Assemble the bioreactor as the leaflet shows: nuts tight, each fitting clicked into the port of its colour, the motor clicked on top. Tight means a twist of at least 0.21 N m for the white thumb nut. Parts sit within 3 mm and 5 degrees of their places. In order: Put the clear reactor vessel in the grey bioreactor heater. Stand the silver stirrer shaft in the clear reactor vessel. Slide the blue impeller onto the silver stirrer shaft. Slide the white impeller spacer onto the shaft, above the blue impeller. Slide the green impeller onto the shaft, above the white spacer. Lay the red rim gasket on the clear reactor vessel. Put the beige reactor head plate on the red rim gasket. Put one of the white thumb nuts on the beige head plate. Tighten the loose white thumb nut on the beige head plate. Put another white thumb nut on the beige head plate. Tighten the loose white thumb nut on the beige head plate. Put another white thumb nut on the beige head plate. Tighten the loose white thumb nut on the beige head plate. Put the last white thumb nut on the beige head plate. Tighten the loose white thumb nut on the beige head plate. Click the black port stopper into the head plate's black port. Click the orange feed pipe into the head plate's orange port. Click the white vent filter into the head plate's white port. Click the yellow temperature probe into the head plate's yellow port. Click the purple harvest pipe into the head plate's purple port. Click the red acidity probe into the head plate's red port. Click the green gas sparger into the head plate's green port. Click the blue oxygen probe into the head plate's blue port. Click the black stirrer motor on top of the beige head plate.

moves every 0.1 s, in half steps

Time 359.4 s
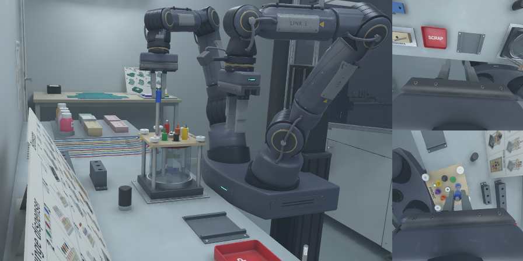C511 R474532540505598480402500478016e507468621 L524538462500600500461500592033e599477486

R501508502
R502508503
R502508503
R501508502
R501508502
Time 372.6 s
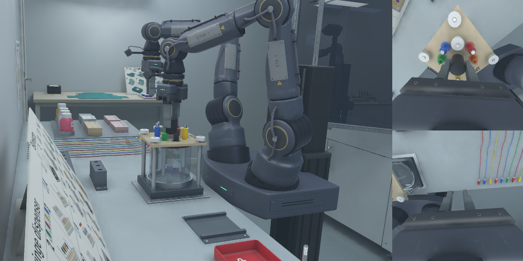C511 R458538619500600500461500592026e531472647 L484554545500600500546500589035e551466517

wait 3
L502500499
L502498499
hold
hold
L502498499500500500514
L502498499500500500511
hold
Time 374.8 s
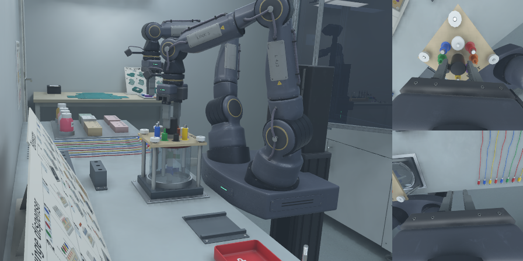C511 R458538619500600500461500592026e531472647 L484554545500600500546500589046e551466517

L504480500
L503460498
L502454496
L506458491
L519462466
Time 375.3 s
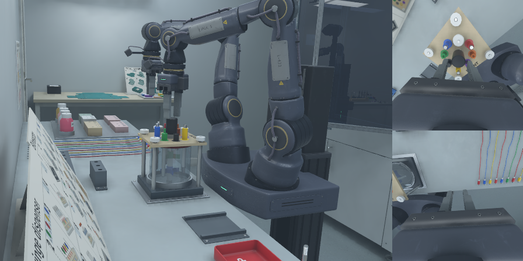C511 R458538619500600500461500592026e531472647 L484545544500600500546500589046e554465515

L532464439
L543468418
L546468409
L548468405
L546472409
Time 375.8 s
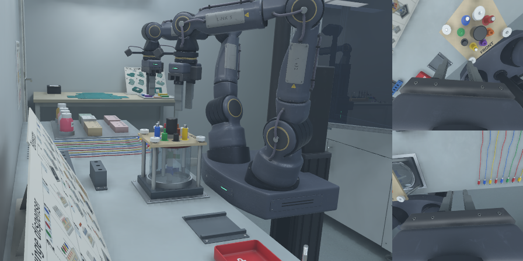C511 R458538619500600500461500592026e531472647 L495536523500600500546500589046e569466500

L545482411
L543492418
L541500419
L540504422
L532506442
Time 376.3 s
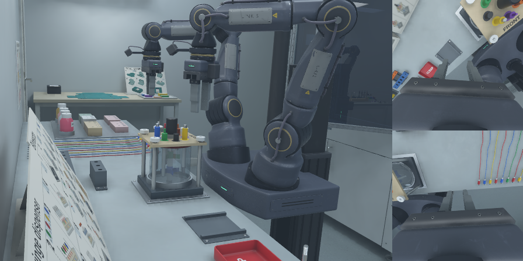C511 R458538619500600500461500592026e531472647 L506534500500600501546500589046e583471490

L520502464
L509500485
L504500495
L502500499
hold
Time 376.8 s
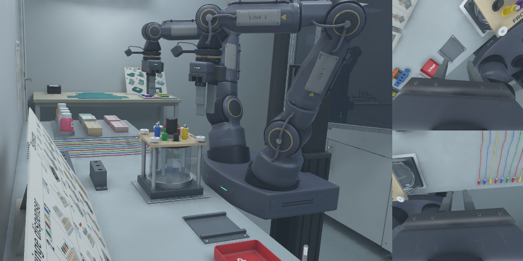C511 R458538619500600500461500592026e531472647 L508535495500600500546500589046e586472488

hold
hold
hold
L501498502
hold
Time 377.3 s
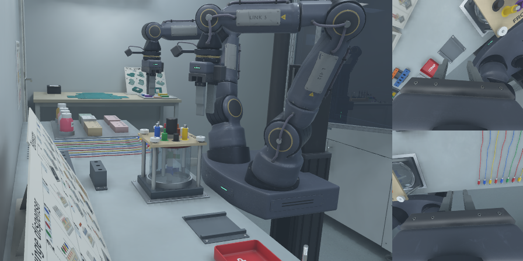C511 R458538619500600500461500592026e531472647 L508535495500600500546500589046e586472489

L501500502
hold
hold
hold
hold
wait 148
done
